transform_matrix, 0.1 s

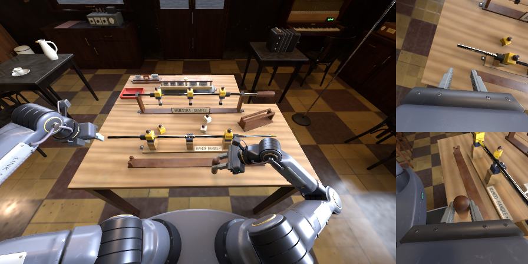R 342 -78 116, 13 75 -64, 98 -18 -2, 33. L 396 418 215, 41 8 -91, 20 -98 0, 42. Base. Head 0 50. Camera 49 0 675, 64 0 -77, 0 -100 0
right matrix: 0.126 0.984 0.127 0.342 0.631 -0.178 0.755 -0.078 0.765 -0.015 -0.644 0.116; gripper: 0.033
left matrix: 0.890 0.195 0.411 0.396 0.178 -0.981 0.080 0.418 0.419 0.002 -0.908 0.215; gripper: 0.042
base: 0.000 0.000 0.000
head: -0.002 0.872

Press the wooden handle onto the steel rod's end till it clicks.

right matrix: 0.212 0.968 0.134 0.347 0.601 -0.237 0.763 -0.092 0.771 -0.081 -0.632 0.170; gripper: 0.024
left matrix: 0.890 0.196 0.412 0.396 0.179 -0.981 0.080 0.418 0.419 0.002 -0.908 0.215
